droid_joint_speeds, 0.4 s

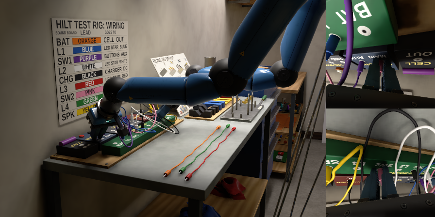R joints -6 8 86 19 -57 -29, 616 -98 907, 58 33 -75, -50 87 0, 11. L joints 5 24 65 27 -55 -43, 703 182 908, 58 -32 -75, 49 87 1, 11. Torso joints 776. Base. Camera 43 1092 1236, 41 -89 -22, -91 -42 -1

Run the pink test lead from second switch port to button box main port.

[0.00, 0.00, 0.01, -0.01, 0.00, 0.01, 0.72, 0.01, -0.01, 0.02, 0.02, -0.02, -0.01, 0.72, 0.000, 0.000, 0.000, 0.000]
